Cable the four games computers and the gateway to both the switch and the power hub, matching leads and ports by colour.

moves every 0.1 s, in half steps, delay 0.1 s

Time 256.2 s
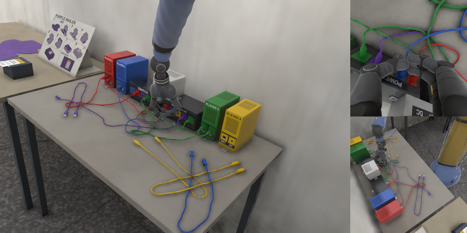C530 R506655528517596520404513524000t500490658i515505660m485508661e504503426

hold
R505494506t500506496i500494497m500492496
R506494508
R509494511t500507495i500493496
R512494516m500491495
R515494519t500508495
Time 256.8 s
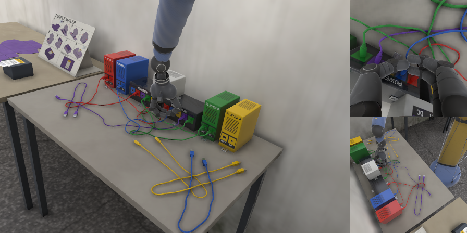C530 R507655529517596520404512523000t500490658i515505660m485509661e504503426

R517496520i500492496m500490495
R517496518
R517496520t500509494i500491495m500489494
Rm500487494
hold
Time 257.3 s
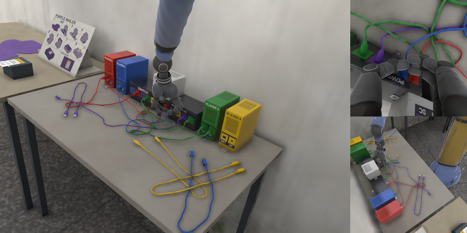C530 R508655530516596521403512522000t500491658i515506660m485511661e504504427

Rt500510493i500490494m500486493
hold
Ri500489494m500485493
Rt500511492i500489493
hold
R505496510t500505495i500495496m500491495
R499496502t500494500i500507499m500502498
R498496499t500487500i500515500m500510499
